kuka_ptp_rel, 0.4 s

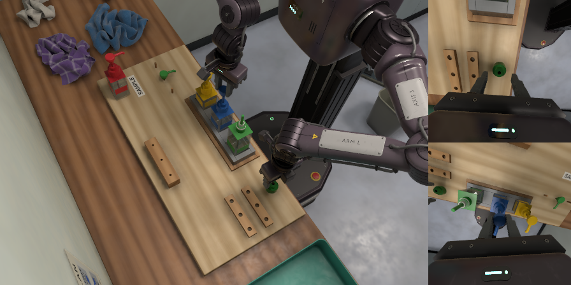R joints 117 12 -108 112 -70 19 169, 379 4 249, 1 -1 -100, 34 -94 1, 28. L joints 99 66 -125 123 -65 -11 54, 350 272 95, 0 0 -100, -100 0 0, 52. Torso joints 789. Base. Camera 770 558 1168, -26 -40 -88, -86 50 3

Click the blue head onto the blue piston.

R: PTP_REL {A1 -0.22, A2 -0.06, A3 -0.13, A4 0.21, A5 0.13, A6 -0.27, A7 -0.28}
R: GRIP(18.2)
L: PTP_REL {A1 -0.79, A2 -0.90, A3 -0.06, A4 -0.93, A5 0.30, A6 -0.04, A7 0.48}
